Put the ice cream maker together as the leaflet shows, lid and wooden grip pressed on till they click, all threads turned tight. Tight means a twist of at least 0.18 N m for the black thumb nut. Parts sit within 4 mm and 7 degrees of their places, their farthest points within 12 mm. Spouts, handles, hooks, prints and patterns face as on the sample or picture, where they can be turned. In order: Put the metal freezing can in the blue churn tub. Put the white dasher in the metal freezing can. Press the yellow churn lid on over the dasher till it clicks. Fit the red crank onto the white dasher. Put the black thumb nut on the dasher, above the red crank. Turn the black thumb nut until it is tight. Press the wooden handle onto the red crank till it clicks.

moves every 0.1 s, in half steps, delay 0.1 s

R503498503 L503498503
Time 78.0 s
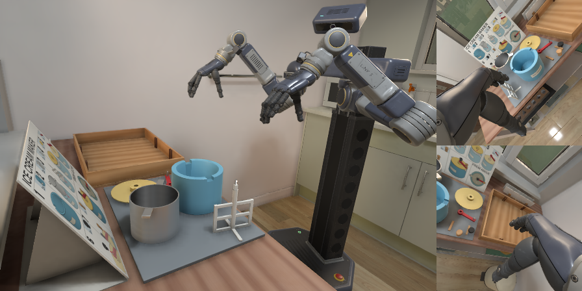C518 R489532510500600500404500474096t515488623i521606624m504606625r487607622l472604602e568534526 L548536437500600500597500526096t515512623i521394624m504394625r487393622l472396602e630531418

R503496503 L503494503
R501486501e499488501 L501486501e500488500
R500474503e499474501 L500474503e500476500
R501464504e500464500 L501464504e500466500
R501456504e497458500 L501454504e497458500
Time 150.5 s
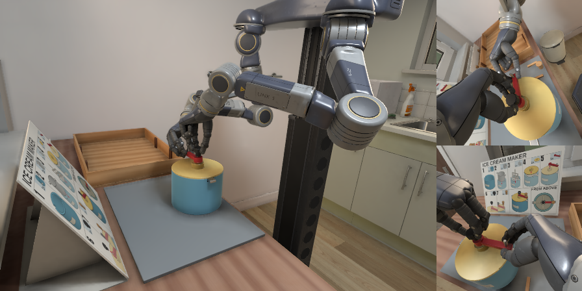C518 R477571451541564435416500446011t515531624i524557625m507557626r490543556l478542551e547554532 L488561435500600499561499421021t515472624i524435625m506436624r490457556l478458551e572525383

L504500505501612498500
L504500505500612500500m500508497e399456516
L506500505500612500500
L506500505500612500500
L506500502500610500500e408456544
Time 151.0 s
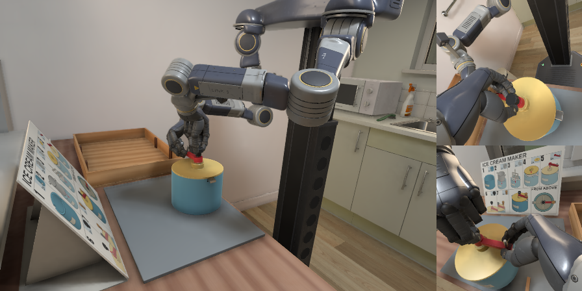C518 R477571451541564435416500446011t515531624i524557625m507557626r490543556l478542551e547554532 L488561435500600500463500407021t514472624i524436625m506436624r490457556l478458551e548514385

L506500502498594499500
L506500502498570499500t503483495i498508498m500506498e446466533
L504498501500540500500t501493498i499503499m500502499
L504498501500512500500t499500500i500499500m500499500e489478502
L504500501498466499500t499502500i501498500m500498500e515486479
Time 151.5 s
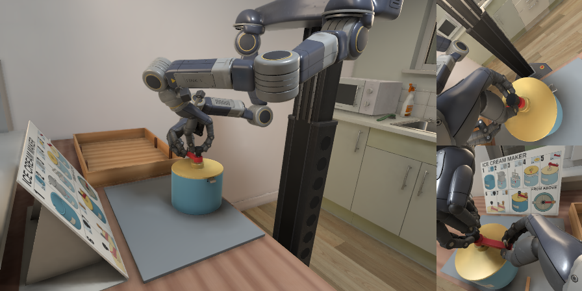C518 R477571451541564435416500446011t515531624i524557625m507557626r490543556l478542551e547554532 L488561436500600500415500448022t515473624i524436625m506437624r490457556l478458551e532505394

L504500501498418499500t500502500i500497500m500497500
L504500501500394500500t501503500i500496500m500496500
L503500500500388503500t501504500i500494500m500494500r500502504l500502503
L500498500500386503500t501503500m500495501r500501504l500501503e601540457
L499498502502388501500i500497500r500502507l501502506
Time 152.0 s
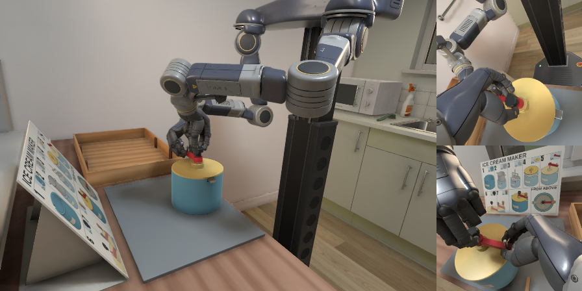C518 R477571451541564435416500446011t515531624i524557625m507557626r490543556l478542551e547554532 L488562436500600499479499402033t514478624i524430625m506431624r490458558l478459552e547510384

L499498502500390500500t501500500m500498501l501501503e592526476
L500498503500392500500m500499500r500500504
L502498504500398500500r500500502l500500502e572544506
L500500503502402501500r500500502e557564527
L499498502499402502500
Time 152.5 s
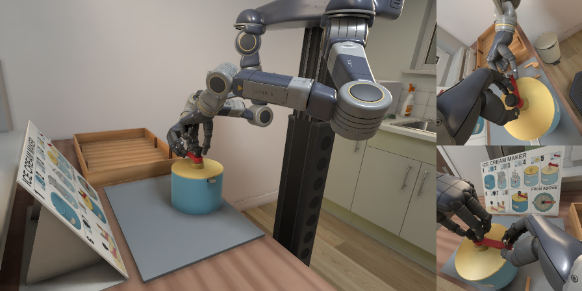C518 R477571451541564435416500446010t515531624i524557625m507557626r490543556l478542551e547554532 L488562436501600500571499429036t515479624i524428625m506428625r490459564l479460557e570519379

L500498500500400500500r500500502l500500502
Rt502515495m499492496 L498498499500398500500r500501501
L498500499500392500500
L500500500497388500500t500495500i500505500m500505500
L502500501498388499500
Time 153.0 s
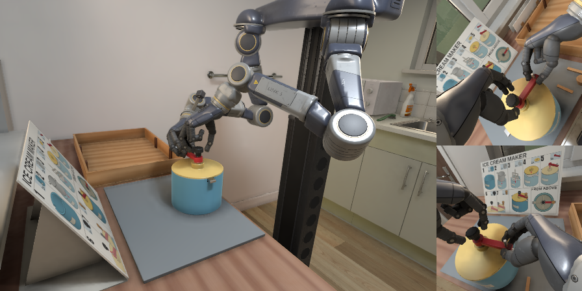C518 R477571451541564435416500446010t516531624i524557625m506557625r490543556l478542551e546554532 L488561435500600501598500518036t515479624i524428625m506428625r490460566l478460559e573534391

L503500500498402499500m500505500e424522561
L503502500497444498500t500496500i500505500m500505500
L503502500497482498500t500496500
Lt499500500i499500500m500501500
L503502500498508499500t500492498i499502499m500503498r500499499l501500499
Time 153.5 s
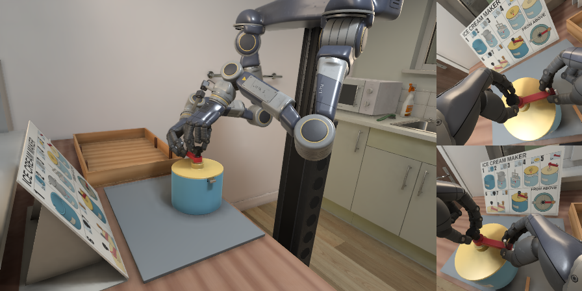C518 R477571451541564435416500446010t516531624i524557625m506556625r490543556l478542551e546554532 L488561435500600501574500567024t515473625i524435625m506435625r490460566l478460559e560541403

L502502501500528500500t501485496i499506498m500506497r500500497l501500497
L502500501500554500500t502481494i499509497m499508496
L502500501500582500500m499508497r500500497e559478449
L502500501500602500500t501482494i499509497m499509497r500500497l500500498
L503500502500610500500t501482495i499509498r500500497l500500498
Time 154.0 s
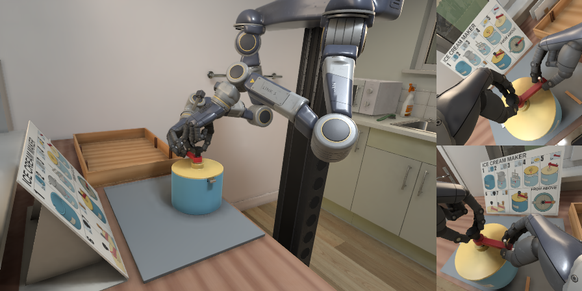C518 R477571451541564435416500446010t516531624i524557625m506556625r490543556l478542551e547554532 L488562435501600500597500525021t516471624i524435625m506436624r490460562l479460556e568538396

L502502504500610500500r500500497l500499498
L502502504501604498500r500500497l501499498
L502502504501598498500
L500502503503598500500r500499498l500499498
L502502504503600500500
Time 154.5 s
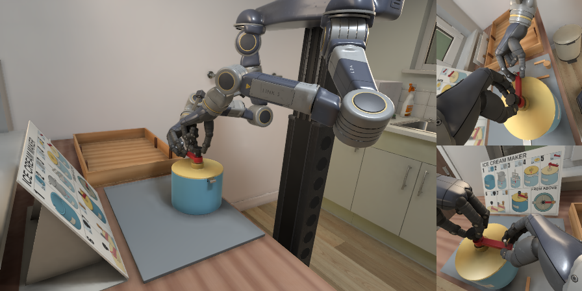C518 R477571451541564435416500446010t516531624i524557625m506556625r490543556l478542551e546554532 L488562435501600499575499434020t515471624i524436625m505436624r491460559l479459553e574523381

L502502504501606498500
L502502504501610498500t501482494r499499499l500499499
L504502505501612498500e403464521
L505502504500612500500
L505502504500614500500r500499499
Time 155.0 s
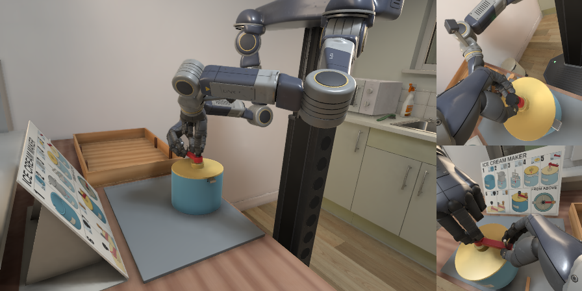C518 R477571451541564435416500446010t516531624i524557625m506556625r490543556l478542551e547554532 L488562435499600500486500401020t515471624i524436625m505436624r490459557l478458551e554514382

L505500504500612497500e401460551
L505500504500596497500
L505500504498574499500
L505500504498544499500
L505500504498518499500
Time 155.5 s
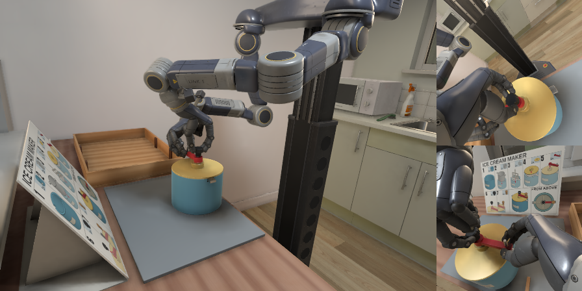C518 R477571451541564435416500446010t516531624i524557625m506556625r490543556l478542551e547554532 L488562435499600501417499445020t515472624i524437625m505437624r490458556l478458551e533505393

Lm501507498r500499499
hold
Lt500483495i499507498m500506498
Lt500492498i499503499m499503499
L506498502t500501500i500499500m499500500r500501500
L506500502498468499500t500502500i500498500m500498500e516504485
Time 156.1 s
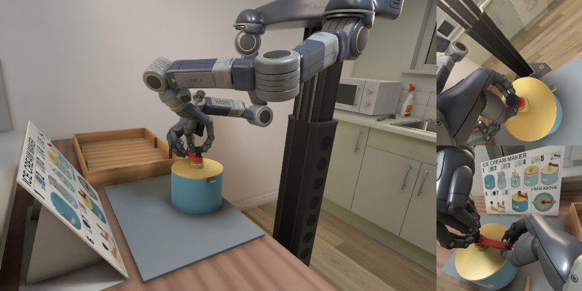C518 R477571451541564435416500446010t516531624i524557625m506556625r490543556l478542551e547554532 L488562435499600500415499448021t515472624i524436625m506436625r490457556l478458551e532505394

L503500502498422499500t500502500i500497500m500497500
L502500501500396500500t501502500i500496500m500496500e578534450
L502500501500388500500t501504500i500494500m500494500r500500503l500501501
L502498501500386500500r500501503l501502505e598540460
L500498503502388501500t500502500i500496500m501496500r500501507l500501503
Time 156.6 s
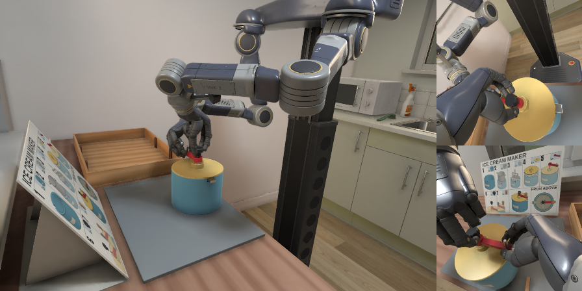C518 R477571451541564435416500446010t516531624i524557625m506556625r490543556l478542551e547554532 L488562436500600499467499406030t515477624i524432625m506432625r490458556l478458551e546511385

L500498503502392501500l500502505e596530476
L500498503500394500500l500500503
L500500503500396500500r500500502l500500502e572542506
L500500503500396500500r500500502l500500502e558556522
L499498502500398500500r500500502
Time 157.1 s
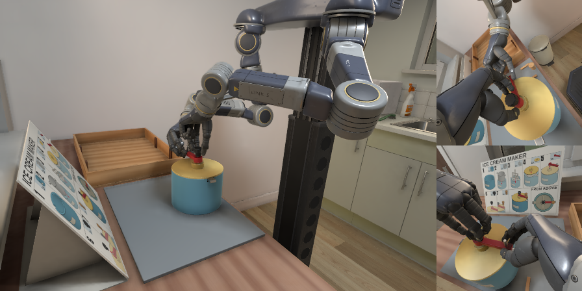C518 R477571451541564435416500446010t516531624i524557625m506556625r490543556l478542551e547554532 L488562436501600499563499422036t515479624i524428625m506428625r490459563l478460557e570520380

Rt500515496m500493497 L500498500499400502500
L500498500499398502500
L498498499500392500500r500501501
L498500499500388500500t500496500i500504500m500504500l501501501
L501500498498388499500i500509500e427538570
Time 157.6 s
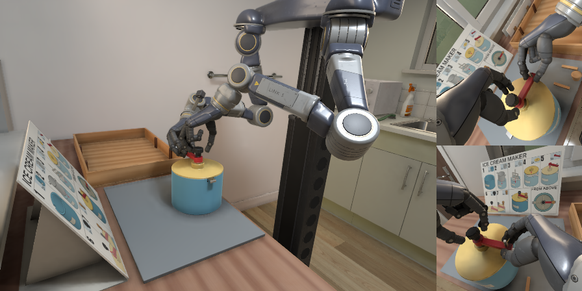C518 R477571451541564435416500446011t515531624i524557625m507557625r490543556l478542551e546554532 L488561435500600501600500507036t515479624i524428625m507428625r490459566l478460559e574536392

L503502500497402498500t500496500i500504500m500504500
L502502501497444498500t500496500i500504500m500504500
L503504502498482499500i500503500m500504500
Lt500497500m500504500
L504500498498508499500t500496499i499501500m500501500
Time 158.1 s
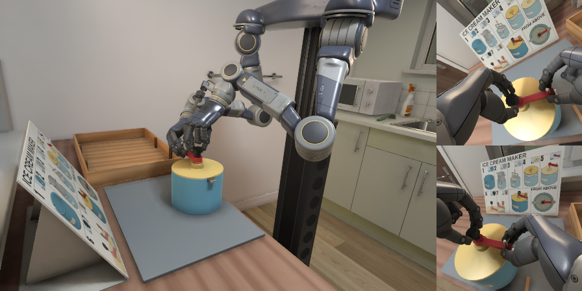C518 R477571451541564435416500446011t515531624i524557625m507557626r490543556l478542551e546554532 L488562435500600501574500567025t515474624i524435625m506434625r490460566l479461560e561542404

L503500500498528499500t501488497i499503499m500503498r500500497l500500498
Rt501516495i498493498 L502500501500554500500t502481495i499507498m499507497l501500497e540488465
L500500503500582500500t501482495i499508497r500500497
L502500501500602500500t501482495i499510497m499509497r500500497l501499497e562462436
L503500502500610500500i498511497m500509497r500500497
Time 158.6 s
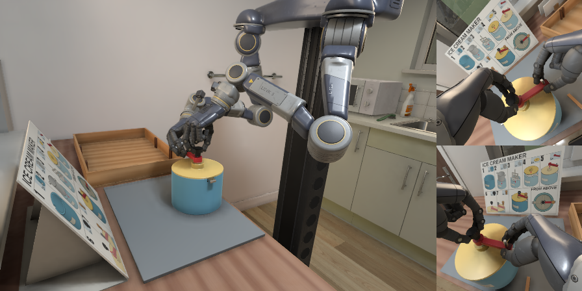C518 R477571451541564435416500446011t515531624i524557626m507557626r490543556l478542551e547554532 L488562435500600500594500535021t516471624i524435625m506435624r490460564l479461557e569539397

L503502502500610500500r500500497l500500498
L502502504501606498500r500500497l500500498
L500502503501604498500
L500502503503602500500i499510497r500499497l500499498
L502500504503602500500
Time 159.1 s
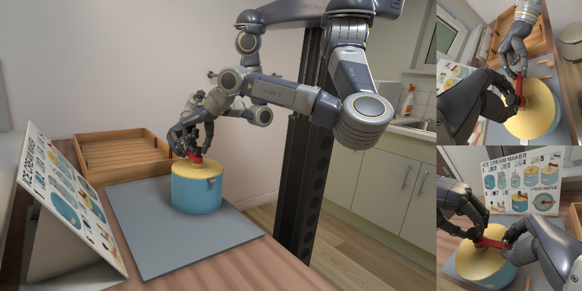C518 R477571451541564435416500446011t515531624i524557626m507557626r490543556l478542551e546554532 L488562435501600499580498440021t515471624i523436625m506436624r491460559l479460554e573523381

L502502504502606501500
L502502504500610500500t501482494r499499499l500499499
L505502504501612498500e400464521
L505502504501612498500
L505500504500612497500r500499499l500499499
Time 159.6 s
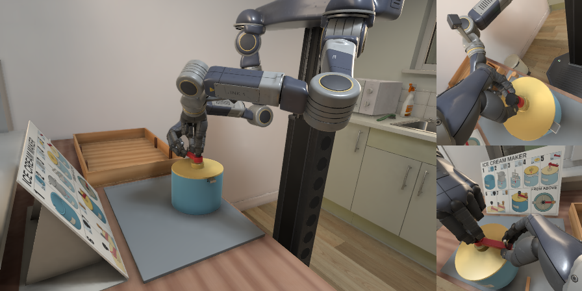C518 R477571451541564435416500446011t515531624i524557626m507557626r490543556l478542551e547554532 L488562435499600500494500400020t515471624i524436625m506436624r490459557l479459552e554514382

L505500504498610499500e402458550
L505500504498594499500
L505500504498570499500t501484496i499507498m500506498r500499500
L505500504500542497500t500493498i500503499m500503499
L506498502500514497500t500501500i500499500m500499500r500501500
